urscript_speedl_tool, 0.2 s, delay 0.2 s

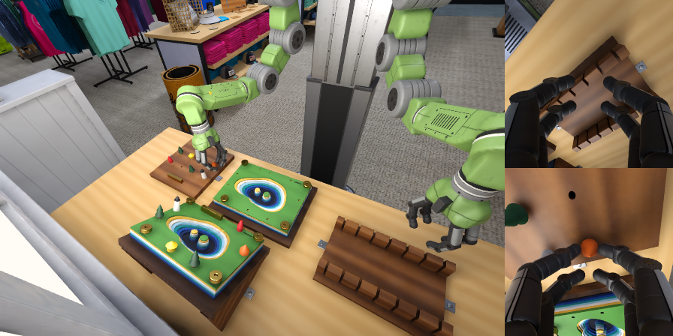R -196 581 603, 12 98 -13, 73 0 68, 19, tips 19 -16 146, 18 18 146, -18 12 145, -18 -13 145. L 347 491 250, 0 100 0, 26 0 -97, 34, tips 18 25 147, 18 -25 147, -18 -24 146, -18 24 146. Base. Camera 622, -7 71 70, 100 10 0

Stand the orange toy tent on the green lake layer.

speedl(in_tool([-0.004, 0.000, -0.020, 0.00, 0.00, 0.00]), a=5) # right
rq_move(222) # right
set_thumb([0.000, 0.000, 0.000]) # right
set_index([0.000, 0.000, 0.000]) # right
set_middle([0.000, 0.006, 0.000]) # right
set_ring([0.000, -0.006, -0.001]) # right
speedl(in_tool([0.000, 0.000, 0.000, 0.00, 0.00, 0.00]), a=5) # left
rq_move(188) # left
set_thumb([0.000, 0.000, 0.000]) # left
set_index([0.000, 0.000, 0.000]) # left
set_middle([0.000, 0.000, 0.000]) # left
set_ring([0.000, 0.000, 0.000]) # left
set_base([0.000, 0.000, 0.00])
